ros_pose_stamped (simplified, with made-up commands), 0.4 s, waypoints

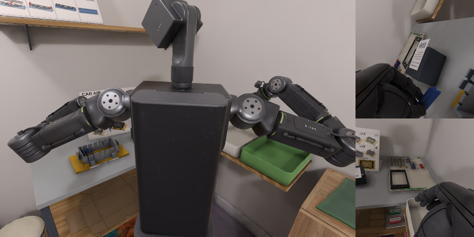R 322 -267 287, -11 51 -85, 98 18 -2, 81, tips 13 -10 103, 18 89 104, 3 90 105, -11 90 102, -24 88 86. L 397 402 131, 33 4 -94, -53 83 -15, 1, tips 12 -32 105, 20 -46 106, 6 -45 106, -8 -34 53, -18 -34 48. Base. Camera -479 -10 578, 92 3 -40, 5 -100 4
right_pose: {position: {x: 0.3216, y: -0.2665, z: 0.2871}, orientation: {x: -0.618, y: -0.738, z: -0.167, w: 0.213}}
right_gripper: {position: 0.0806}
right_thumb: {thumb_x: 0.0126, thumb_y: -0.0103, thumb_z: 0.1033}
right_index: {index_x: 0.0177, index_y: 0.0890, index_z: 0.1043}
right_middle: {middle_x: 0.0033, middle_y: 0.0895, middle_z: 0.1053}
right_ring: {ring_x: -0.0105, ring_y: 0.0899, ring_z: 0.1022}
right_little: {little_x: -0.0236, little_y: 0.0879, little_z: 0.0857}
left_pose: {position: {x: 0.3969, y: 0.4016, z: 0.1307}, orientation: {x: -0.289, y: 0.942, z: -0.031, w: 0.165}}
left_gripper: {position: 0.0012}
left_thumb: {thumb_x: 0.0123, thumb_y: -0.0317, thumb_z: 0.1047}
left_index: {index_x: 0.0199, index_y: -0.0458, index_z: 0.1056}
left_middle: {middle_x: 0.0056, middle_y: -0.0453, middle_z: 0.1057}
left_ring: {ring_x: -0.0080, ring_y: -0.0343, ring_z: 0.0528}
left_little: {little_x: -0.0182, little_y: -0.0336, little_z: 0.0482}
base: {forward: 0.0000, left: 0.0000, turn_left: 0.000}

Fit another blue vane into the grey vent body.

right_pose: {position: {x: 0.3217, y: -0.2671, z: 0.2869}, orientation: {x: -0.618, y: -0.738, z: -0.167, w: 0.214}}
right_thumb: {thumb_x: 0.0125, thumb_y: -0.0103, thumb_z: 0.1033}
right_index: {index_x: 0.0178, index_y: 0.0890, index_z: 0.1043}
right_ring: {ring_x: -0.0106, ring_y: 0.0899, ring_z: 0.1022}
left_pose: {position: {x: 0.3971, y: 0.4011, z: 0.1308}, orientation: {x: -0.289, y: 0.943, z: -0.030, w: 0.164}}
left_gripper: {position: 0.0000}
left_thumb: {thumb_x: 0.0124, thumb_y: -0.0355, thumb_z: 0.1038}
left_index: {index_x: 0.0196, index_y: -0.0443, index_z: 0.1051}
left_middle: {middle_x: 0.0055, middle_y: -0.0437, middle_z: 0.1051}
left_ring: {ring_x: -0.0080, ring_y: -0.0343, ring_z: 0.0524}
left_little: {little_x: -0.0179, little_y: -0.0336, little_z: 0.0478}
base: {forward: -0.0362, left: 0.0073, turn_left: 0.088}
